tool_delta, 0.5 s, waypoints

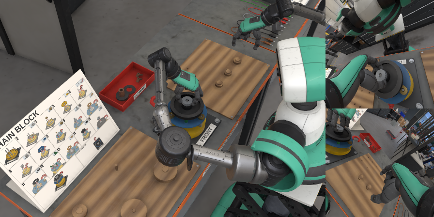R 330 944 1104, -1 100 0, -97 -1 24, 47, tips 15 4 124, 15 89 126, 7 43 74, -10 40 66, -21 39 59. L 92 1009 866, 0 100 1, -100 0 8, 32, tips 15 -22 124, 24 -69 125, 5 -71 125, -10 -43 56, -22 -42 51. Base. Camera 2048, 0 77 63, 100 0 0

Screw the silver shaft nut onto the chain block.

R500499500500500500501t500500500i500500500m500500500r500500500l500500500 L501499499499500557485t502483496i499507498m500509498r500500500l500500500 B500500500
